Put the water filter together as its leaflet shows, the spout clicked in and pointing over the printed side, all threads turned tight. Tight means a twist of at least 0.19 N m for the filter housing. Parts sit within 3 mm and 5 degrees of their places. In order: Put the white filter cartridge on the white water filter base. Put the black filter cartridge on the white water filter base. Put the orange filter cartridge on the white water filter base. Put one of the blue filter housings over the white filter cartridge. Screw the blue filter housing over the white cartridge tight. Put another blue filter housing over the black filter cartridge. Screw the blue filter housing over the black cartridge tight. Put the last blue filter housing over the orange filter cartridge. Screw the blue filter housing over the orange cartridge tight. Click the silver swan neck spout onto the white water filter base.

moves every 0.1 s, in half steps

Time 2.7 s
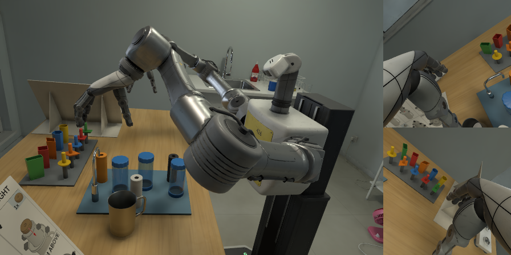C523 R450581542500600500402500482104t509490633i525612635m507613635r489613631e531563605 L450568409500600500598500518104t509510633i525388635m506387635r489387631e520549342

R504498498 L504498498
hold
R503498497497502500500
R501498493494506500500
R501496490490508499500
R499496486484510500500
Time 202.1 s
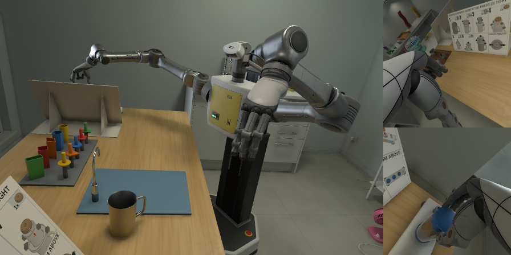C523 R343607626501600500400501494049t513518634i526582635m507584636r489543568e447560669 L539559378500600500548500588104t509510633i525388635m506387635r489387631e620554435

R503498500501600501500t500514498r500500497
R503498500501600501500t500514498r500501497
R503498500501600501500t500514498r500501497
R503498500503600500500t500514498r500501497e450512397
R503498500504598498500t500514498r500501497
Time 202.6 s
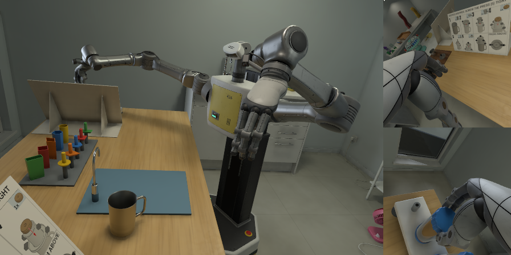C523 R342607627500600499437501578049t513518634i526582635m507583635r489545563e438563652 L539559378500600500548500588104t509510633i525388635m506387635r489387631e620554435

R504498501504588498500t500515498
R506500500503576500500t500515498i499491499r500501499e467510374
R506500500503564500500t500515498r500501499e477506367
R506498500503536500500t500515498
Rt500515498
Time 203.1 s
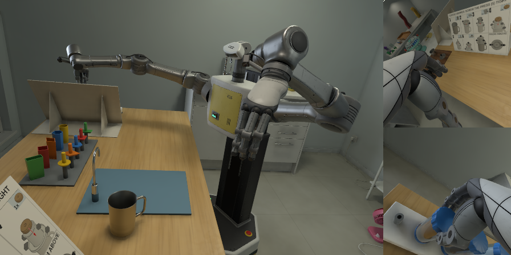C523 R342607627500600499494501600049t513518634i526582636m507583635r489546560e431565624 L539559378500600500548500588104t509510633i525388635m506387635r489387631e621554435

R506498500t500515498
Rt500515498
Rt500511499i499493499m499493499
Rt500503500i500498500m500498500
R507498498500498500500t500499500i500501500m501500500
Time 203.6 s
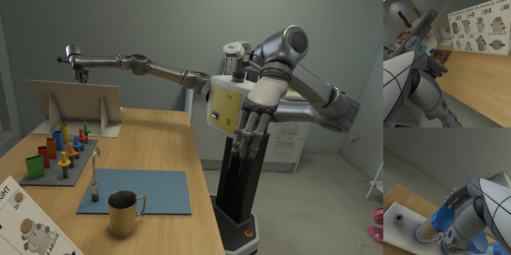C523 R342607627500600500496500600050t513517634i527582636m507584636r489546560e431565623 L539559378500600500548500588104t509510633i525388635m506387635r489387631e621554435

R506498500500496500500m500500499
R506498500500496500500t500499500m500500499
R504498498500496500500t500499500i500501500m500501500
R503498500500488500500t499497500i500503500m500503500
R504498501500462500500t499494500i499509500m500507500r500499504
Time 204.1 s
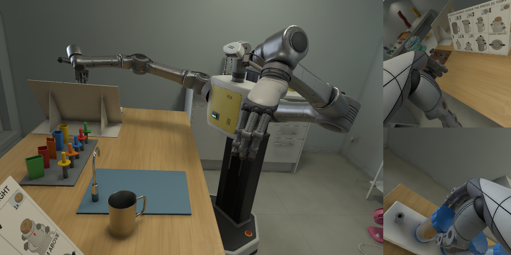C523 R342607626500600501489499599055t513515634i527586636m507587636r489546560e431564627 L539559378500600500548500588104t509510633i525388635m506387635r489387631e621554435

R506498502499436499500t499494500i499508499m500507499r500499506
R506498505499418499500t499497500i499504500m500503500r500499506e535478608
R504498504497406500500r500499506e540480605
R504498501497402500500i500499500r500499505
R503496500497400500500
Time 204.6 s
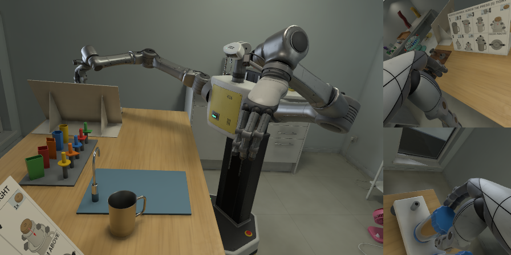C523 R343607627500600501423500563066t512510634i526592636m507592635r489544570e441559656 L539559378500600500548500588104t509510633i525388635m506387635r489387631e620554435

R503498503497400500500r500499502
R503498503497400500500
R503496503497400500500
R502496504497402500500e509496514
R500498506497404500500
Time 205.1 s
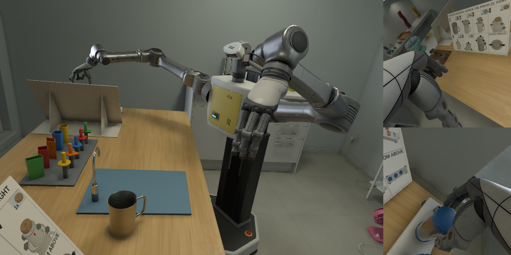C523 R343607627501600502403502474066t512510634i526592635m507592636r489543571e448559669 L539559378500600500548500588104t509510633i525388635m506387635r489387631e620554435

R500496503496406502500
R500496500497412500500
R500496500499422499500
R500496500499430499500
R503500500499456499500
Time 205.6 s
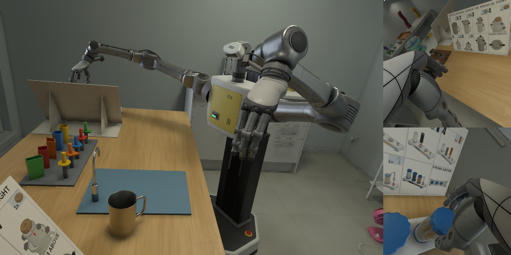C523 R342606627500600501451500413066t512510634i526592635m507592636r489543571e439563654 L539559378500600500548500588104t509510633i525388635m506387635r489387631e620554435

R507502498499484499500
hold
hold
hold
hold
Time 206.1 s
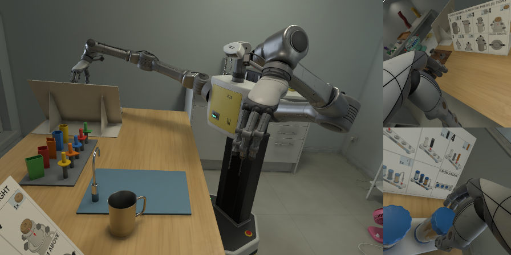C523 R343606627500600500457500410066t512510634i526592635m507592636r489543571e437564650 L539559378500600500548500588104t509510633i525388635m506387635r489387631e621554435

R504500498500502500500t501503500i500497500m500497500
R503498500t501505500i500495500m500495500
R503496503500504500500t501505500i500495500m500495500
R504498501500504500500t501504500i500495500m500495500
R504498501500504500500t501504500i500495500m500495500
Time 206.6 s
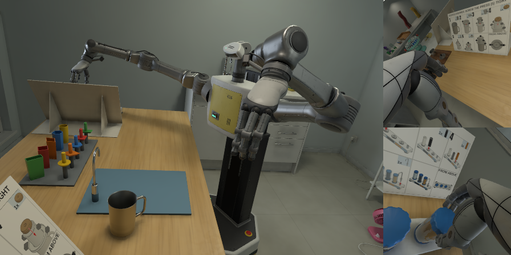C523 R343607627500600500455500411055t513515634i526586635m507586636r489543571e437564652 L539559378500600500548500588104t509510633i525388635m506387635r489387631e620554435

R503498500500504500500t501504500i500495500m500494500
R504498498500504500500t500499500i500495500m500494500
R503498500501508501500t500501500i499500500m499499499
R503498503501536501500t501508500i499498500m499497499r500500499
R503498503500566500500t501516498i499495499m500495498r500500497
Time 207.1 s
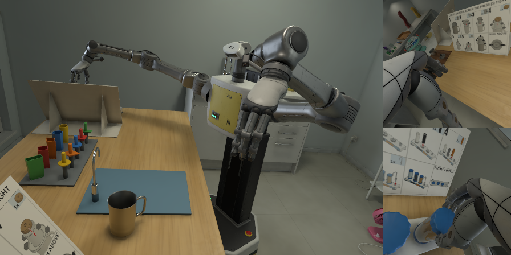C523 R342607627501600501442501418051t513515634i525583636m507582635r489543571e441563658 L539559378500600500548500588104t509510633i525388635m506387635r489387631e620554435

R507498501499584501500t501519497i499492498m500493498r500500497
R506498500499592501500t501517497i499491498m500492498r500500497
R504498496499594501500t501517498i499489499m500490498r500500497
R504498496500598503500t500516498i499488499m500489498r500500497
R503498497500600503500t500516498r500500497
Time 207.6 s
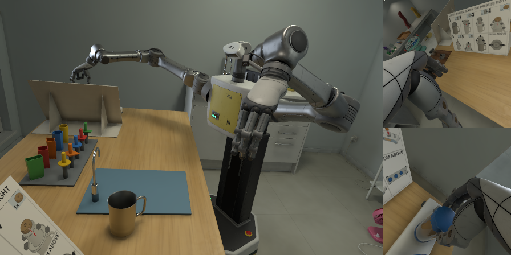C523 R343607627501600500402501481049t513518634i526583635m507583635r489543567e448559669 L539559378500600500548500588104t509510633i525388635m506387635r489387631e620554435

R503498497501598501500t500516497r500501497
R503498497501598501500t500517497r500501497
R503498497501600501500t500517497r500501497
R501498499503600500500t500517497r500501498e450510400
R501498499503598500500t500517497
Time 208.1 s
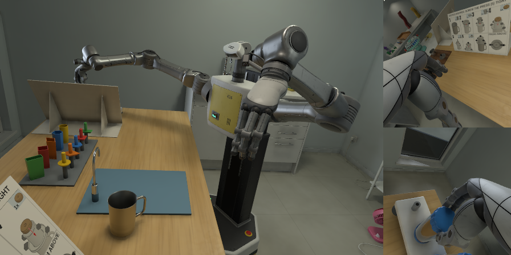C523 R342607627500600499434501575049t513517634i526582636m507582635r489545561e439561653 L539559378500600500548500588104t509510633i525388635m506387635r489387631e620554435

R503498497503590500500t500518497i499490498m500491498r500502499
R503498497503580500500t500518497
R501500499503568500500t500518497e471518361
R503498497503542500500t500518497
Rt500518497
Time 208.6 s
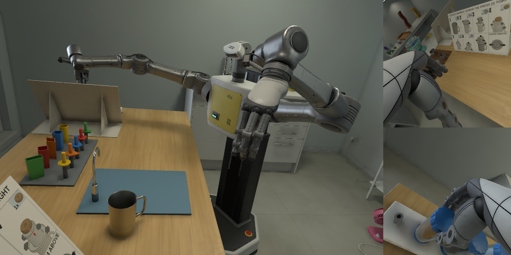C523 R342607627500600500495500600049t513517634i526582635m507582636r489547560e431565625 L539559378500600500548500588104t509510633i525388635m506387635r489387631e620554435

Rt500518497
Rt500517497
R504498501500500500500t500517497
Rt500517497
Rt500517497
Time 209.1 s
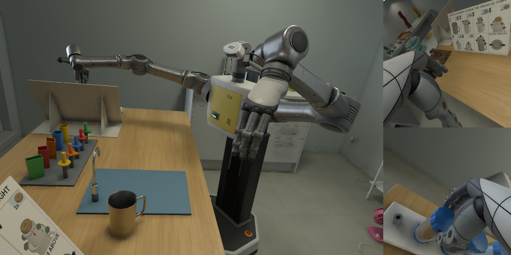C523 R342607627500600500496500600049t513518634i526582635m507583636r489547560e431565624 L539559378500600500548500588104t509510633i525388635m506387635r489387631e620554435

R503498500t500517497
R504498501t500517497
Rt500517497
Rt500517497
Rt500517497
Rt500517498
R503498500t500508499i499495499m500496499
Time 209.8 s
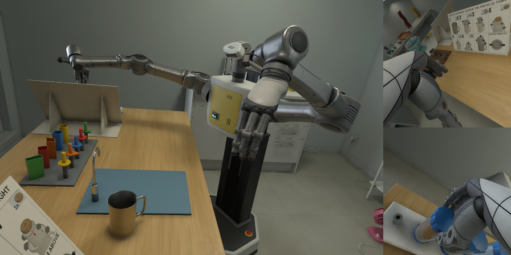C523 R343607627500600500496500600049t513517634i526582635m507582636r489547560e431565624 L539559378500600500548500588104t509510633i525388635m506387635r489387631e621554435

R501498499500498500500t500500499i500501500m500500501
R501498499500496500500t500499500m500501500
R503498500500496500500
R503498500500496500500t500499500i500501500m500500499
R503498500500496500500t500499500m500501500
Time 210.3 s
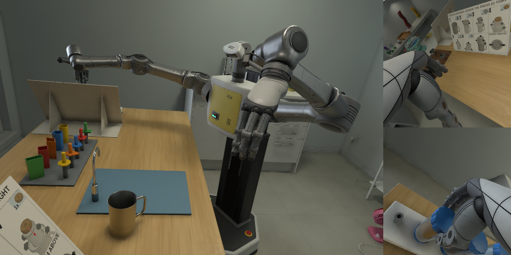C523 R342607627501600500493500600053t513516634i526585635m507585636r489547560e431565625 L539559378500600500548500588104t509510633i525388635m506387635r489387631e620554435

R504498501499476501500t499495500i500505500m500505500r500499501
R504498501499444501500t499494500i500507500m500509499r500498505
R507498504500422500500r500499506
R507498504499410499500m500503500r500499506e539482610
R506500502497402500500m500499500r500499505e542486604
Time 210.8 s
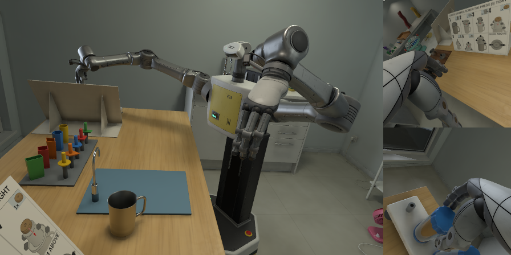C523 R343607627500600501435499576067t512510634i526592635m507594635r489545567e437560649 L539559378500600500548500588104t509510633i525388635m506387635r489387631e621554435

R504500501497400500500r500499504
R503498503497400500500i499500500r500499503
R503498503497400500500
R503498503497402500500e528494541
R502496504497402500500
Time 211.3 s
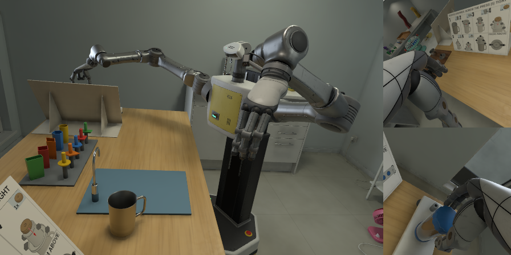C523 R343607627501600502400501491067t512509634i525592635m507592635r489543571e448559668 L539559378500600500548500588104t509510633i525388635m506387635r489387631e620554435

R502496504497402500500
R500498503497404500500
R499498501497408500500
R499496501497418500500
R500494500499426499500
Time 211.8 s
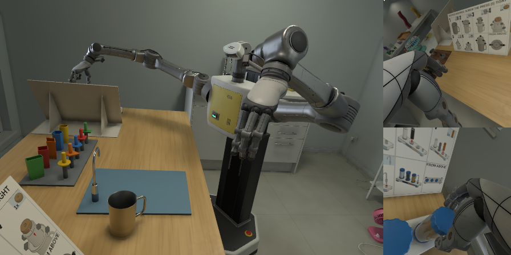C523 R342607627500600501441501419067t512509634i525592635m507592635r489543571e443562662 L539559378500600500548500588104t509510633i525388635m506387635r489387631e620554435

R504498498499444499500
R508502497499474499500
hold
hold
hold
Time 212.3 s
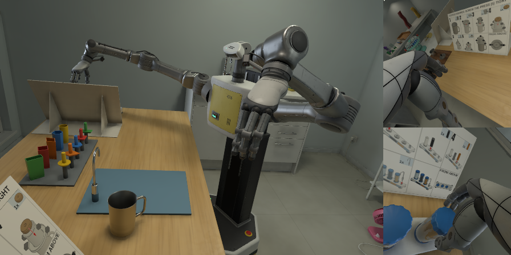C523 R343607627500600500456500410067t512509634i525592635m507592635r489543571e437564652 L539559378500600500548500588104t509510633i525388635m506387635r489387631e620554435

hold
Rt500503500i500498500m500498500
R503498500500502500500t501506500i500495500m500495500
R504498501500504500500m500495500
R504498501500504500500t501505500i500495500m500495500
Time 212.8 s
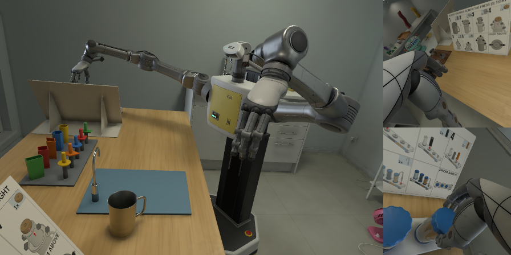C523 R343607627500600500455500411058t513514634i525588635m507588635r489543571e438564652 L539559378500600500548500588104t509510633i525388635m506387635r489387631e620554435

R504498501500504500500t501504500i500495500m500495500
R503498500500504500500t501504500i500495500m500495500
Rt500499500i500495500m500500501
R501498501499510501500t500500501i501500500m500499500
R503498503501540501500t500507500i500498500m500497499r500500499
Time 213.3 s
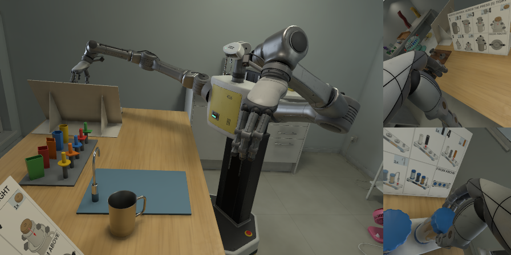C523 R343607627500600500450500413053t513515634i526582636m507585636r489543571e439564655 L539559378500600500548500588104t509510633i525388635m506387635r489387631e620554435

R503498503500570500500t501516498i499495499m500493498r500500497
R504498501499584501500t501518497i499491499m500492498
R506498500499592501500t501516497r500500497
R504498498500596503500t501517497i499489498m500490498r500500497
R503498497500598503500t501516497i498488498r500500497
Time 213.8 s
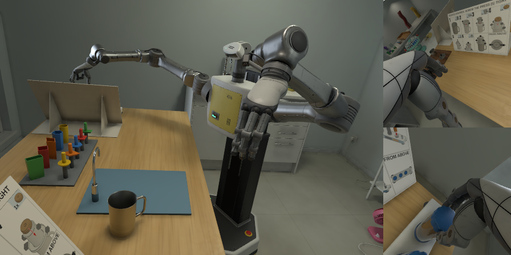C523 R343607627501600500401501483049t513519634i526584635m507584635r489543566e448560669 L539559378500600500548500588104t509510633i525388635m506387635r489387631e620554435

R504498498500598503500t501516497m499489498r500500497
R503498500501598501500t501516497r500501497
R503498500501600501500t501516497r500501497
R503498500501600501500t501517497r500501497
R501498501501600499500t501517497r500501498e450510400
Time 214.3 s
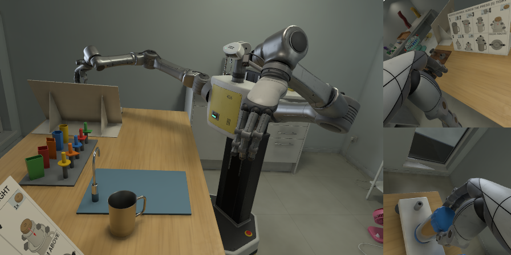C523 R342607627500600499428500570049t513518634i526583635m506583635r489545561e441561658 L539559378500600500548500588104t509510633i525388635m506387635r489387631e620554435

R504498501501600499500t501517497r500501499
R504498501503592500500t501518497i499490499m500491498r500502499
R504498501504582498500t501518497e462520365
R504498501504566498500t501518497e475516365
R506498500503534500500t501518497
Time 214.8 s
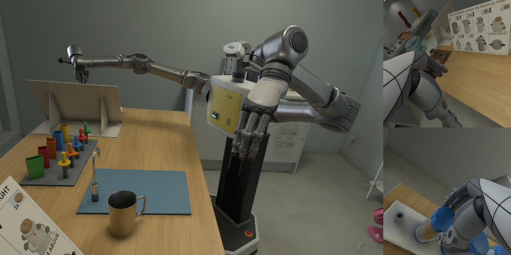C523 R342607627500600500491500600049t513518634i526582636m507583635r489547560e431564628 L539559378500600500548500588104t509510633i525388635m506387635r489387631e621554435

Rt501518497
R506498502500502500500t501518497
Rt501518497
Rt501518497
Rt501511499i499494499m500495499
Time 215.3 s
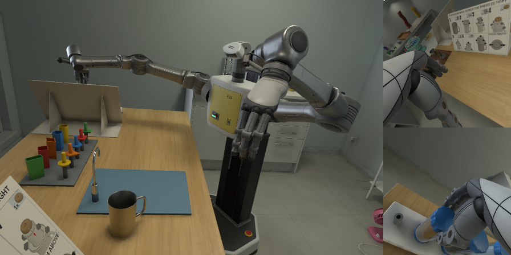C523 R342607627500600500496500600049t513518634i526582636m507583635r489547560e431565625 L539559378500600500548500588104t509510633i525388635m506387635r489387631e621554435

R506498500500498500500t500502500i500499500m500499500
R506498500500496500500t500499500i500501500m500501500
R504498501500496500500
R504498501500496500500t500499500i500501500m500501500
R504498501500496500500t500499500
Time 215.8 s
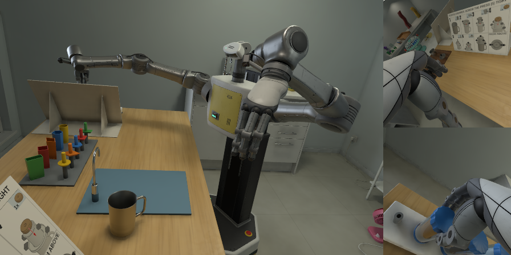C523 R343607627500600500493500600053t513516634i526585636m507585636r489547560e431564627 L539559378500600500548500588104t509510633i525388635m506387635r489387631e621554435

R503498503500484500500t499496500i500504500m500504500
R503498503500450500500t499493500i499508500m500507500r500498504
R504498501499422499500t499495500r500497507e532474609
R506498502497408500500i500503500r500497507
R506498502497402500500r500499506
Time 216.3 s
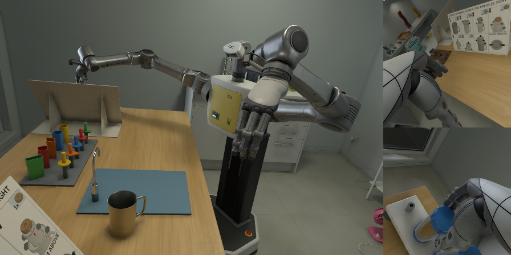C523 R343607627500600501436499577066t512510634i526592636m507592636r489543568e437560649 L539559378500600500548500588104t509510633i525388635m506387635r489387631e621554435

R504498501497400500500r500500504
R503498500497400500500e541492574
R501498501497400500500
R501498501497402500500r500500501
R502496504497404500500
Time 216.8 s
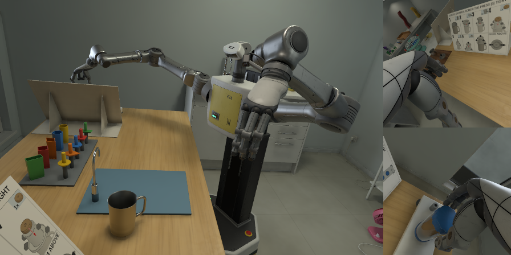C523 R343608627501600502400501493066t512510634i526592636m507592636r489544571e448558668 L539559378500600500548500588104t509510633i525388635m506387635r489387631e620554435

R502496504497406500500
R500496503497406500500
R500498500497408500500
R500496500497416500500
R500494500497422500500
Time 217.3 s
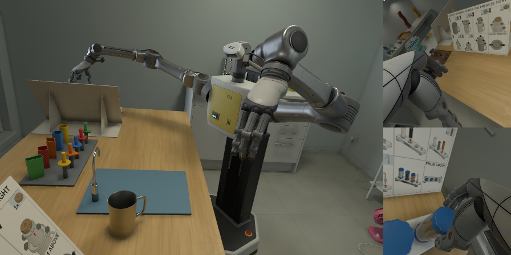C523 R343607627500600501439501421066t512510634i526592636m507592636r489544571e443562663 L539559378500600500548500588104t509510633i525388635m506387635r489387631e620554435

R503498500499440499500
R505502497499470499500
hold
hold
hold
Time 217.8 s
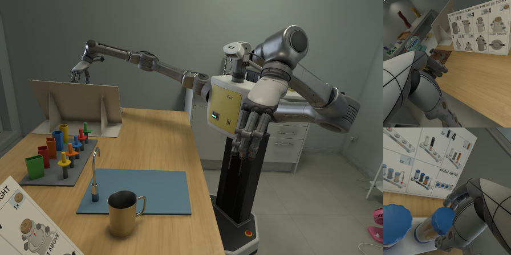C523 R343607627500600500457500410066t512510634i526592636m507592636r489544571e437565652 L539559378500600500548500588104t509510633i525388635m506387635r489387631e620554435

hold
Rt500501500m500498500
R503498500500502500500t501505500i499497499m500495499
R504498501500504500500
R506498502500504500500t501505500i500496500m500495500
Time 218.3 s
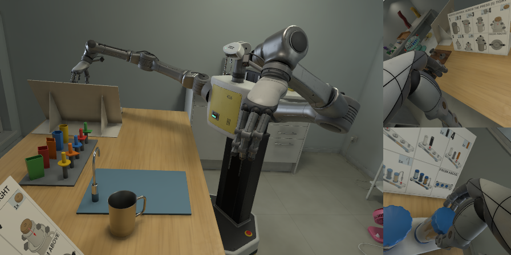C523 R343607627500600500455500411058t513514634i525589635m507587635r489544571e438565652 L539559378500600500548500588104t509510633i525388635m506387635r489387631e620554435

R504498501500504500500t501504500i500495500m500496500
R503498500500504500500t501504500i500495500m500495500
R503498500500504500500t501504500i500495500m500501500
R503498500500510500500t500499500i500495500
R501498501500538500500i500495500m500501500
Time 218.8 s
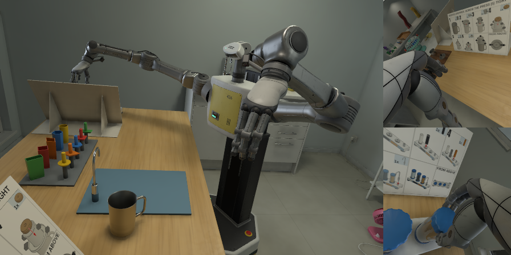C523 R343607627501600500450501413052t513516634i526583635m507586635r489544571e439564655 L539559378500600500548500588104t509510633i525388635m506387635r489387631e620554435

R503498503501568501500t500505500i500499500m500497500
R504498504500586503500t501513499i499497500m500494499r500500497
R504498501497594503500t501518497i499492498m500491498
R503500500499596501500t501516497i498490498r500500497
R501500499500598503500t500514498m500491498r500500497
